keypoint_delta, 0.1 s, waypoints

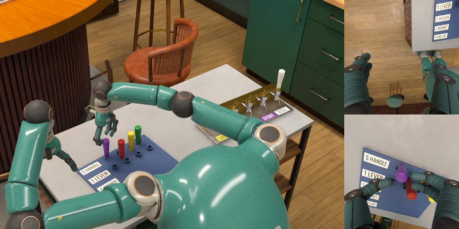R -214 1234 1395, 0 100 0, 42 0 91, 36, tips 0 -27 129, 12 26 131, -12 26 131. L -323 1028 992, 1 100 0, 87 -1 50, 126, tips 0 75 145, 12 -74 147, -12 -74 147. Base. Camera 1335, 2 62 78, 100 -4 0

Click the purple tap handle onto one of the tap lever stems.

R500517501498500496502500504t500499500i500500500m500500500 L501499500497502501497500501 B500500500
